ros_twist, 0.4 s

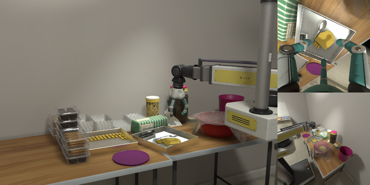R 543 215 172, 11 4 -99, -98 -13 -11, 77, tips 0 -47 147, 40 23 147, -40 23 146. Camera -907 1098 614, 90 -40 -19, -41 -91 -1

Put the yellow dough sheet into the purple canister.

twist: {linear: {x: -0.033, y: 0.078, z: -0.003}, angular: {x: -0.10, y: 0.22, z: 0.16}}
gripper: {position: 0.077}
thumb: {thumb_x: 0.000, thumb_y: 0.000, thumb_z: 0.000}
index: {index_x: 0.000, index_y: 0.000, index_z: 0.000}
middle: {middle_x: 0.000, middle_y: 0.000, middle_z: 0.000}
